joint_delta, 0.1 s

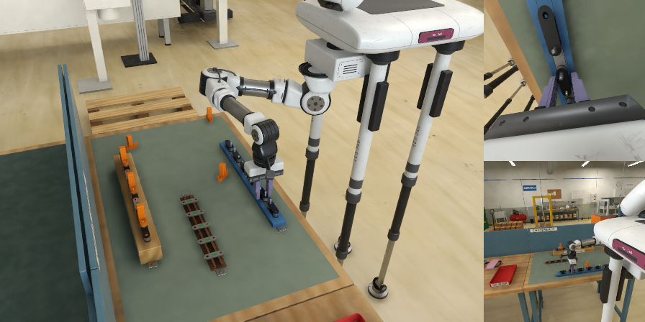R joints 27 98 -86 127 -81 88 11, 540 233 892, 0 0 -100, 100 0 0, 27. Torso joints 587. Base. Camera 997 1178 1738, -31 -76 -57, -93 37 1

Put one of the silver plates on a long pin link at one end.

R507520534485536518503500 B500500500
